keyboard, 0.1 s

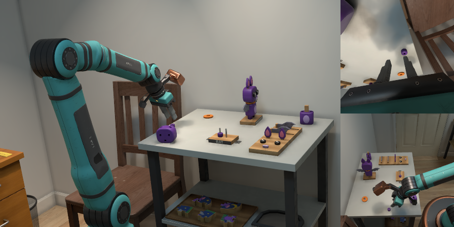R -56 576 1907, 32 90 29, -69 1 73, 34. Camera 642, -3 28 96, 99 10 0

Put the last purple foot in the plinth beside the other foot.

> f6 w4
